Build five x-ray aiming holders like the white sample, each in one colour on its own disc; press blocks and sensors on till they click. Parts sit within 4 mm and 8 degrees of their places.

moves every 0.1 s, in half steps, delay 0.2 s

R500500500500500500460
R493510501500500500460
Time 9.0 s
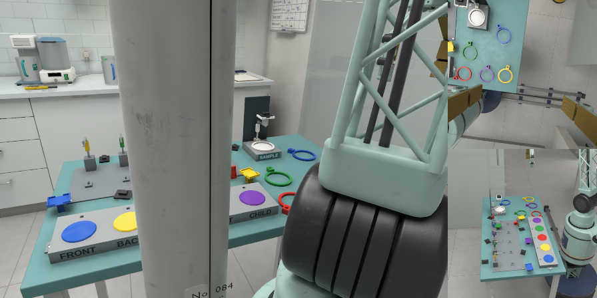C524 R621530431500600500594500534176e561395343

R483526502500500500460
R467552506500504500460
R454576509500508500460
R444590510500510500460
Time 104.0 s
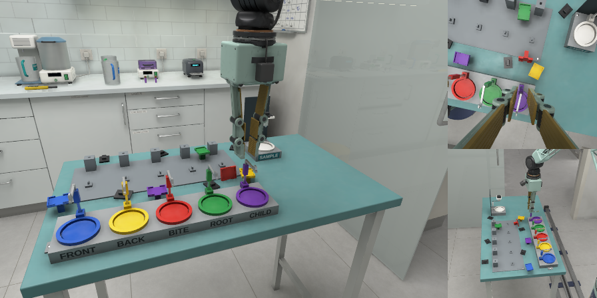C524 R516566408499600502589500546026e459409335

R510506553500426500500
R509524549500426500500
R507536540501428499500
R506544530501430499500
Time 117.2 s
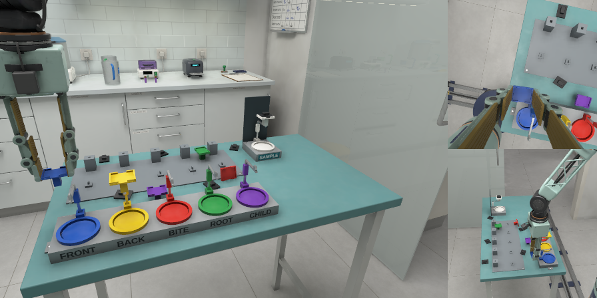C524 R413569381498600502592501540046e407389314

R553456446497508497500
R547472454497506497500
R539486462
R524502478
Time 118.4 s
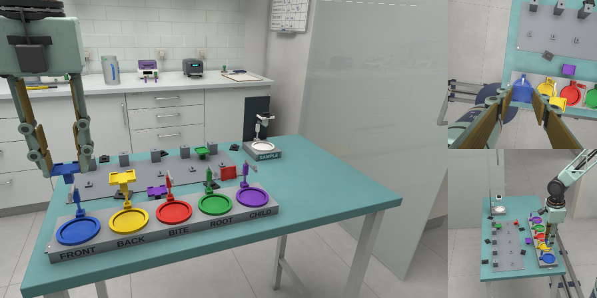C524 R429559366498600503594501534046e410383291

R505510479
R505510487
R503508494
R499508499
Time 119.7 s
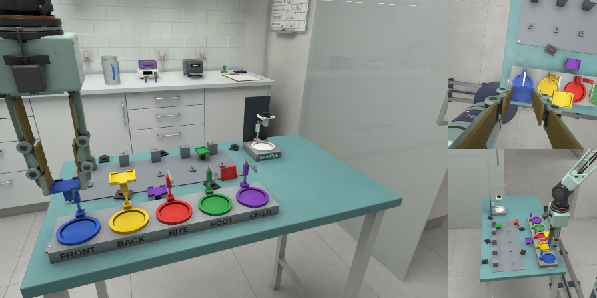C524 R430565361499600503594500534046e411384292

R500528500
R500532500
R500534500
R500530500
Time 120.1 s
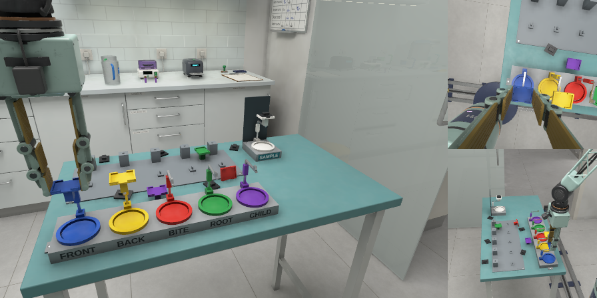C524 R430565361499600504594500534046e411384294

R500516500
R500502500
R500492500497500500500
R500484503
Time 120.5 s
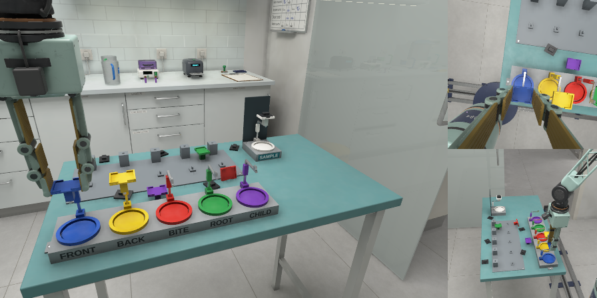C524 R430566361499600504594500534046e411384294

R500484503497500500500
hold
hold
hold
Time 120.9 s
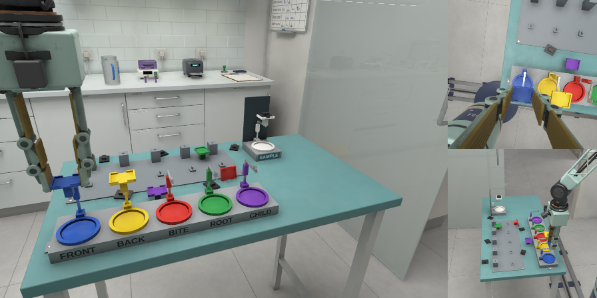C524 R430563361499600502594500534046e411384292

R500510500
R500520500
R500516500
R500506500500500500511
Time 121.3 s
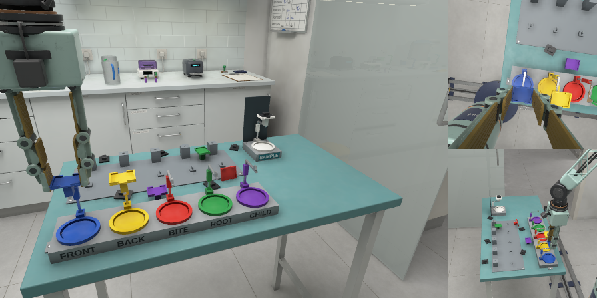C524 R430564361499600502594500534046e411384293

hold
R500504500
hold
R500496500
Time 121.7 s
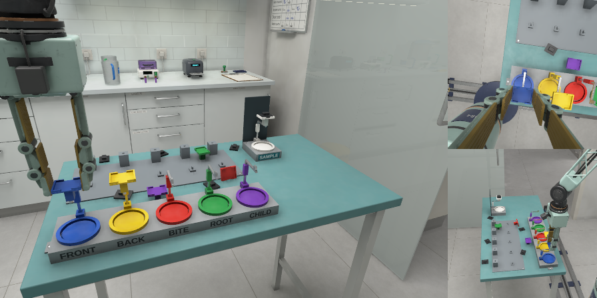C524 R430566361499600502594501534054e412384295

R500480500
R504460504500502500507
R514450525500506500500
R527456551499512501500
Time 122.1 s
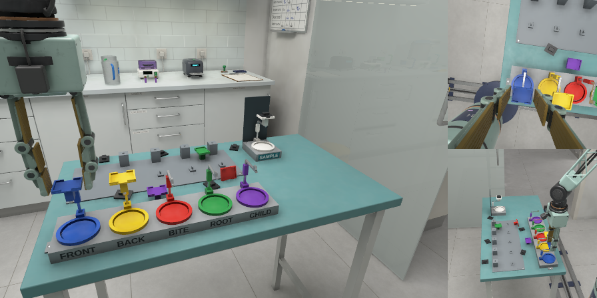C524 R430564361499600502594501534058e411384293

R542482576497526500500
R551506592497538500500
R555524602499544499500
R556528597501548499500
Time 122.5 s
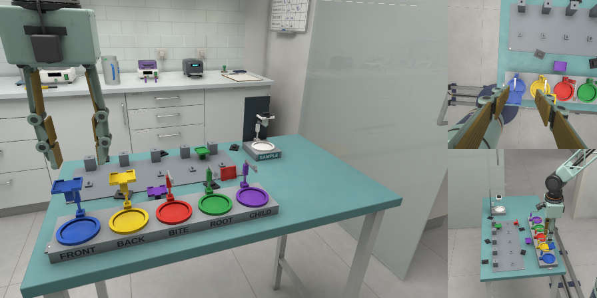C524 R436556370499600501597501524065e412384294

R555528596503548497500
R555528599503548497500
R555530599503548497500
R556530597503548497500
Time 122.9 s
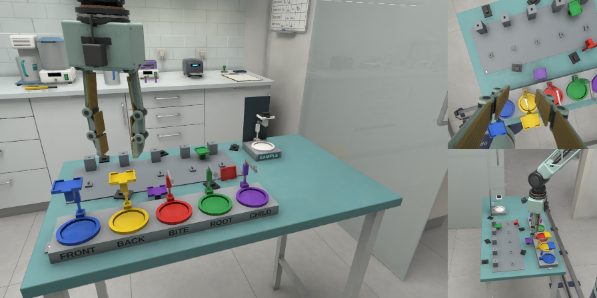C524 R447561391498600500599502490065e421391315

R556530597503548497500
R555530599503548497500
R554530597503548497500
R554530597503548497500
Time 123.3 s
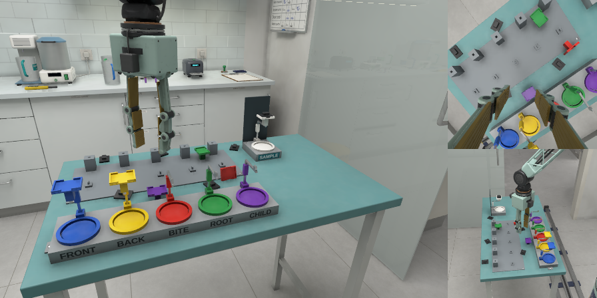C524 R459567412498600499590501455065e430400334

R555530599504548496500
R555530599504548496500
R555530596503544497500
R554530592503538497500
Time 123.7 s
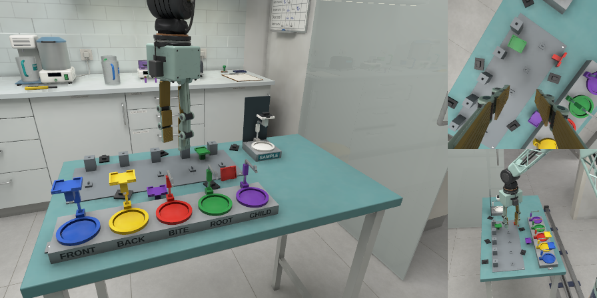C524 R470573433498600498568500427065e438412351

R546526580506526497500
R537520567506516497500
R526514546
R516510529
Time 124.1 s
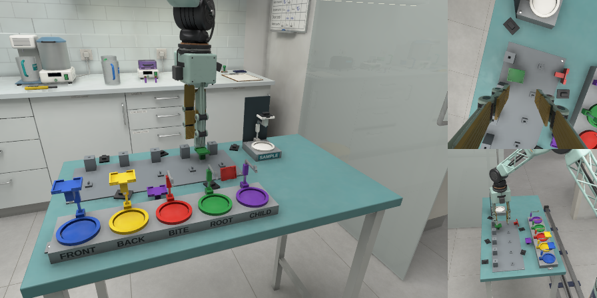C524 R481579452498600497546499411065e445425365

R505504512
hold
hold
hold
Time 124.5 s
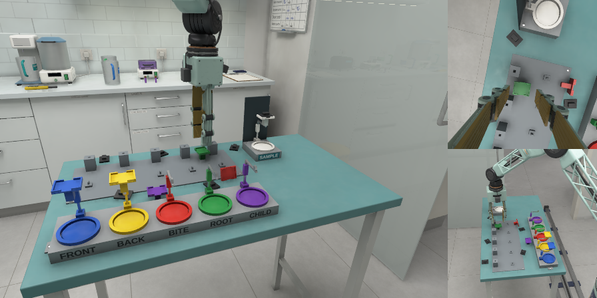C524 R485581458499600498543499410065e448430370

R501516501
R500532503
R500544503
R500542500
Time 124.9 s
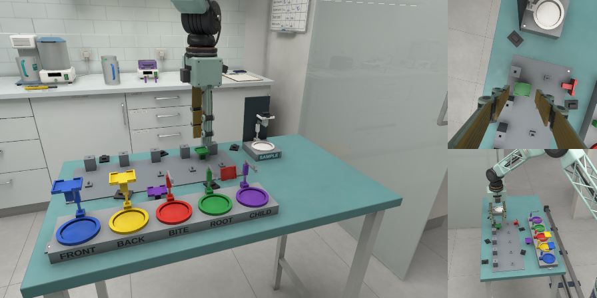C524 R485582459499600500543500410065e448430370

R500530500
R500518500501500499474
R500506500
R500504500
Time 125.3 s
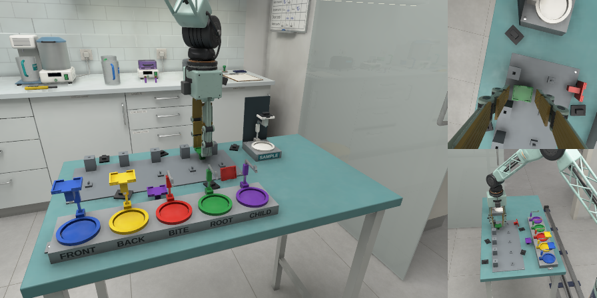C524 R485590459499600499543500410065e449434373

hold
hold
hold
R500500500500500500491
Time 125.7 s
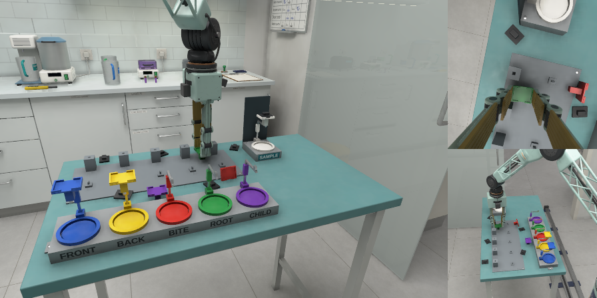C524 R485591459500600500543500410047e449434373

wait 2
R500486497
R501468489500496500500
R506452459500482500500
R513448431500466500500
R515450413500450500500
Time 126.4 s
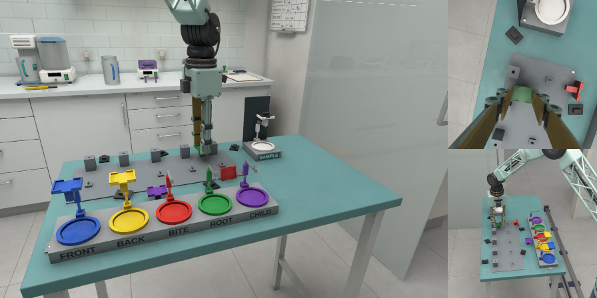C524 R485587457500600500546500411046e448432372

R516452407499438501500
R516456404496432501500
R519456402496432498500
R517458403496432498500
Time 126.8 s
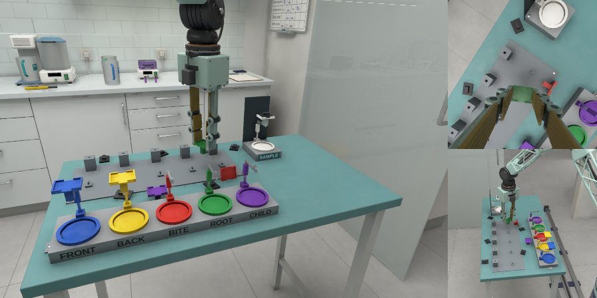C524 R488576438500600503577502436046e448419357

R517456403497432500500
R517456403496432501500
R517456403496432501500
R517458406497434500500
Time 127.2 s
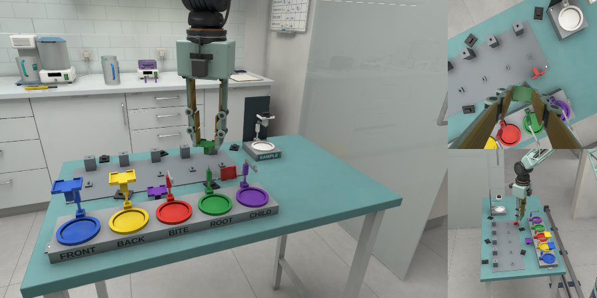C524 R492567418500600503598501482046e446407340

R515460410497442500500
R514472420497458500500
R511488435494476500500
R507504461494488500500
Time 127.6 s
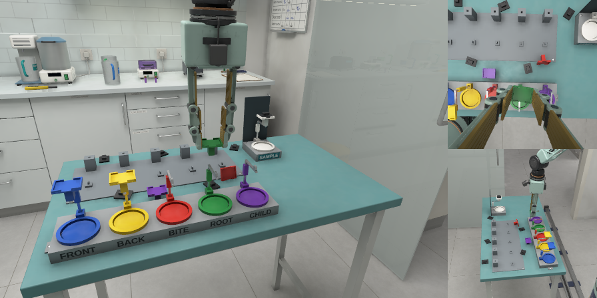C524 R495558398499600504596500527046e444398323

R504512483
hold
R500504500
hold
